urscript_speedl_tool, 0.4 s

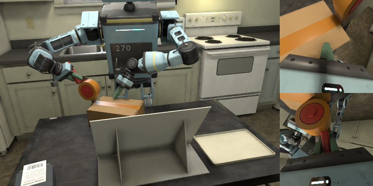R -352 381 1126, 59 61 53, -80 54 26, 22. L -156 492 1124, -55 78 -31, -49 1 87, 0. Base. Camera 1362, -1 39 92, 100 3 0

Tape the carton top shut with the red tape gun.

speedl(in_tool([-0.088, 0.077, -0.091, 0.07, 0.00, -0.06]), a=5) # right
rq_move(255) # right
speedl(in_tool([0.000, 0.000, 0.000, 0.00, 0.00, 0.00]), a=5) # left
rq_move(254) # left
set_base([0.000, 0.000, 0.000])
